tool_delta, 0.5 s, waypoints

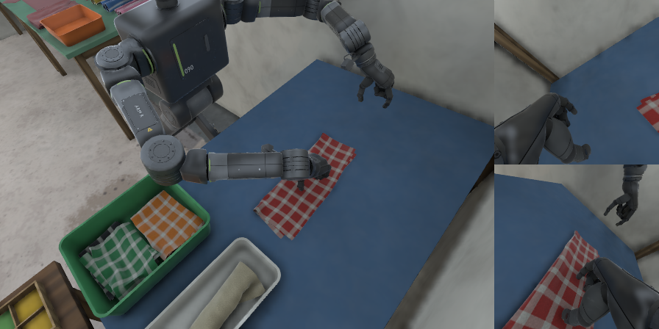R 110 721 487, 0 100 0, 66 0 75, 42, tips 15 8 125, 15 85 125, 6 44 75, -10 40 66, -21 39 59. L 347 633 719, 0 100 0, -85 0 53, 42, tips 15 -8 124, 15 -86 125, 6 -44 74, -10 -41 66, -21 -39 59. Base. Camera 740, -9 79 61, 99 12 0

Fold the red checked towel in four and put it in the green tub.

R500501505500500500495t500504500i501495500m500500500r500500500l501500500 L500500500500500500501t500500500i500500500m500501499r500500500l500500500 B500500500
